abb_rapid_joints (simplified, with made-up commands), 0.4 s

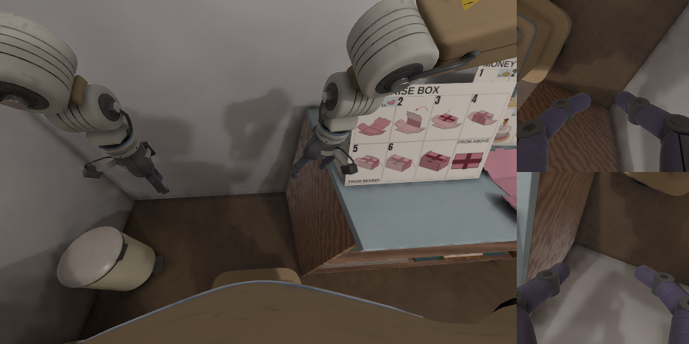R joints 126 18 -116 116 -63 15 76, 375 -162 965, 14 0 -99, -34 94 -5, 63, tips 0 -40 146, 0 39 147. L joints 130 30 -127 121 -59 14 31, 367 240 954, 11 0 -99, 82 57 9, 24, tips 0 21 146, 0 -20 147. Torso joints 475. Base. Head -3 53. Camera 96 -4 1336, 60 -4 -80, -6 -100 0
T_ROB_R: MoveAbsJ [125.6,17.7,-116.5,115.6,-63.4,14.6,75.7], v10, fine, tool0;
T_ROB_R: g_MoveTo 62.6;
T_ROB_R: Set_thumb [0.0,-40.1,146.4];
T_ROB_R: Set_index [0.0,39.1,146.9];
T_ROB_L: MoveAbsJ [130.0,29.8,-126.9,121.4,-59.4,13.9,31.0], v10, fine, tool0;
T_ROB_L: g_MoveTo 23.8;
T_ROB_L: Set_thumb [0.0,20.6,146.2];
T_ROB_L: Set_index [0.0,-19.7,146.5];
Set_torso [474.9];
Set_base [0.0,0.0,0.0];
Set_head [-3.3,52.6];

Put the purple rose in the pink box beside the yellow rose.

T_ROB_R: Set_index [0.0,39.1,147.1];
T_ROB_L: g_MoveTo 23.9;
T_ROB_L: Set_thumb [0.0,20.8,146.3];
T_ROB_L: Set_index [0.0,-19.7,146.6];
Set_base [75.4,-1.8,0.0];
